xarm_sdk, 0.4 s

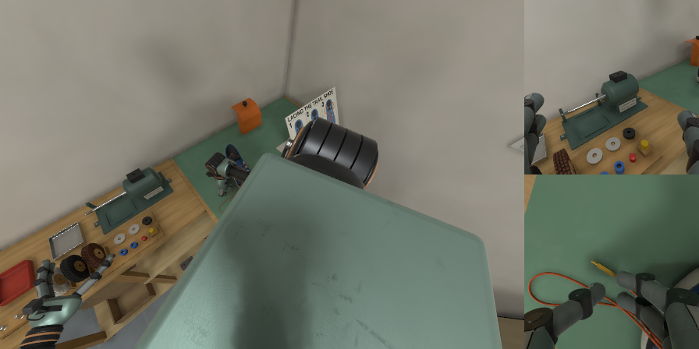R 442 -350 842, 0 0 -100, 16 -99 0, 10, tips 0 -15 144, 12 12 146, -12 12 146. L 588 134 1075, 62 -76 -19, -78 -59 -20, 126, tips 0 75 145, 12 -74 147, -12 -74 147. Base. Head -62 57. Camera 85 -62 1649, 25 -48 -84, -89 -46 0
right.set_servo_cartesian([442.5, -350.5, 841.6, -179.9, 0.0, 9.3])
right.set_gripper_position(64)
right.move_thumb(0.0, -14.6, 144.2)
right.move_index(11.5, 12.1, 145.8)
right.move_middle(-11.5, 11.9, 145.8)
left.set_servo_cartesian([588.4, 133.9, 1074.9, -133.3, -73.7, -98.8])
left.set_gripper_position(850)
left.move_thumb(0.0, 75.1, 145.4)
left.move_index(11.5, -74.1, 146.5)
left.move_middle(-11.5, -74.1, 146.5)
base.move(0.0, 0.0, 0.0)
head.move(-62.4, 57.2)

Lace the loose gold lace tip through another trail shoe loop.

right.set_servo_cartesian([441.7, -350.2, 814.9, -180.0, -0.1, 8.9])
right.set_gripper_position(92)
right.move_thumb(0.0, -15.9, 145.7)
right.move_index(11.5, 14.7, 146.3)
right.move_middle(-11.5, 14.8, 146.3)
left.set_servo_cartesian([588.5, 134.0, 1074.9, -133.1, -73.7, -99.0])
head.move(-62.3, 57.2)
